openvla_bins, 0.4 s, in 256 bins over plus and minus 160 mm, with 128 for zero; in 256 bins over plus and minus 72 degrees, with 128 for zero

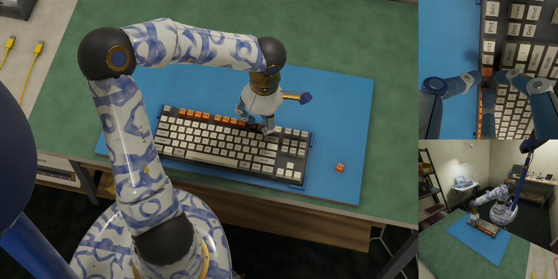R 116 -44 1371, 2 46 89, -62 70 -35, 21, tips 0 -19 146, 16 9 146, -16 9 146. Base. Camera 2132, -3 -46 -89

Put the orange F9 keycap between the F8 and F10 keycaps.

157 139 115 127 104 80 42 128 128 128 128 128 128 128 128 128 128 128 128
